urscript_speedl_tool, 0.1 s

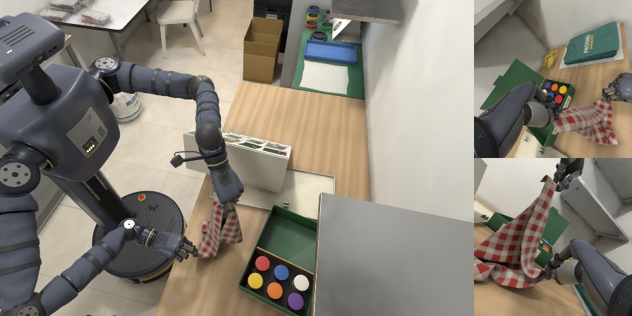R -144 915 282, 63 74 -21, 71 -67 -21, 0, tips 15 41 125, 24 45 124, 8 49 126, -10 42 56, -22 42 51. L -38 736 366, 2 100 -3, -45 3 89, 0, tips 12 -39 125, 26 -46 124, 7 -52 126, -10 -43 56, -22 -42 51. Base. Camera 1002, 0 81 59, 100 0 0

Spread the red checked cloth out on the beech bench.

speedl(in_tool([-0.054, 0.030, -0.058, 0.29, 0.20, -0.22]), a=5) # right
rq_move(255) # right
set_thumb([0.000, 0.000, 0.000]) # right
set_index([0.000, 0.000, 0.000]) # right
set_middle([0.000, 0.000, 0.000]) # right
set_ring([0.000, 0.000, 0.000]) # right
set_little([0.000, 0.000, 0.000]) # right
speedl(in_tool([-0.006, 0.019, -0.012, 0.00, 0.00, 0.00]), a=5) # left
rq_move(254) # left
set_thumb([0.000, 0.000, 0.000]) # left
set_index([0.000, 0.000, 0.000]) # left
set_middle([0.000, 0.000, 0.000]) # left
set_ring([0.000, 0.000, 0.000]) # left
set_little([0.000, 0.000, 0.000]) # left
set_base([0.000, 0.000, 0.00])
